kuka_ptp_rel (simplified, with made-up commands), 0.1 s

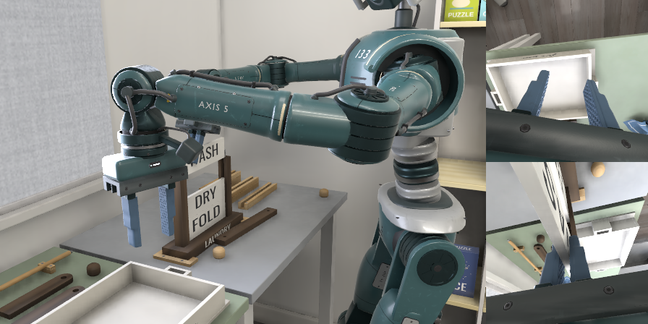R joints 84 28 -86 88 -91 66 -10, 531 -27 246, 16 39 -91, -93 36 -1, 8. L joints 76 69 -65 75 82 -101 143, 469 514 279, -1 1 -100, 65 76 0, 45. Torso joints 484. Base. Camera 257 1142 560, 12 -96 -26, -99 -12 -2

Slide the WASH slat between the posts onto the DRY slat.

R: PTP_REL {A1 -0.20, A2 0.00, A3 -0.10, A4 0.00, A5 -0.17, A6 -0.20, A7 -0.01}
R: GRIP(0.2)
